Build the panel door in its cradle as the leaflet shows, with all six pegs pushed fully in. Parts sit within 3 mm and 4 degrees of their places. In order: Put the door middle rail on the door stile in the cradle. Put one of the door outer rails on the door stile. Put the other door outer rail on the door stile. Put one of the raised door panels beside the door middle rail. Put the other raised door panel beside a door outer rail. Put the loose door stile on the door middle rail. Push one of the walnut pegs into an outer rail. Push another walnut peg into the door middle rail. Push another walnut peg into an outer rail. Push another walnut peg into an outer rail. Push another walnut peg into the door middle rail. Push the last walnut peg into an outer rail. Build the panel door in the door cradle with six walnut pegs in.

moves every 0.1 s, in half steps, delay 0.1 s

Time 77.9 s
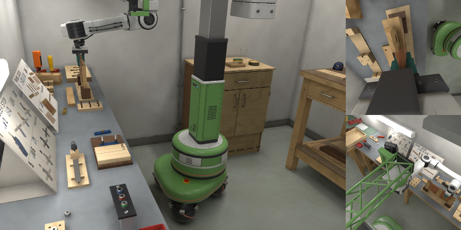C522 R355619729500600500594500534018e377552650

R500504500
hold
hold
R500502500501500502516
hold
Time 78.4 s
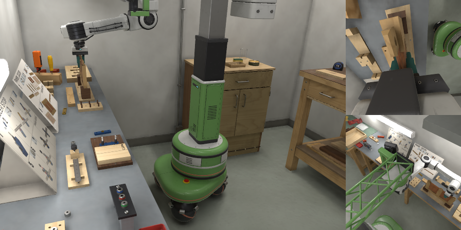C522 R355620729500600500594500534018e377552650

hold
R500502500500500500500
hold
hold
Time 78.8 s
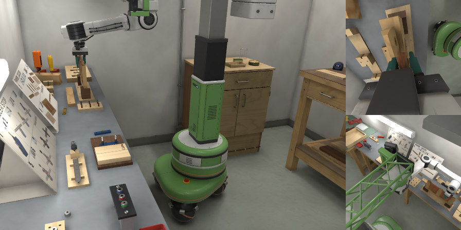C522 R355620729500600500594500534034e377552650

hold
hold
R500480500
R500458500
R500434500e495458498
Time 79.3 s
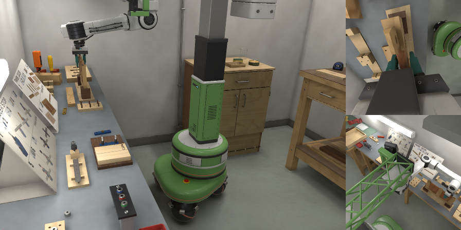C522 R355616729500600500594500534034e377550649

R499418498e495450496
R492410493e497448495
R479416482500500500521e502456487
R456448460e508474477
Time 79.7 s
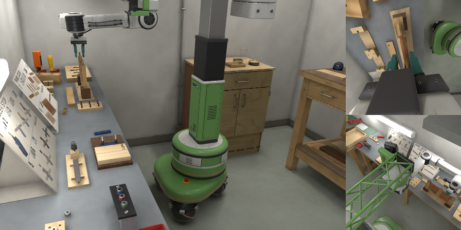C522 R353599727499600500594501534034e377540648

R438488440e514492467
R449526423e523512454
R470546419e530524445
R492562418e535536442
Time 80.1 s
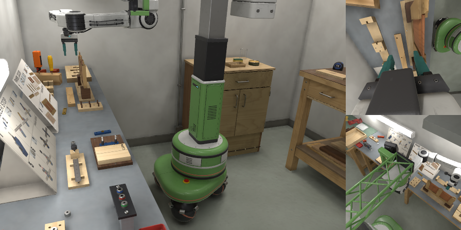C522 R343601712500600500594500534055e381541639

R504568418500500500500e539538442
R513570423e542534443
R515570423e544532447
R521570425
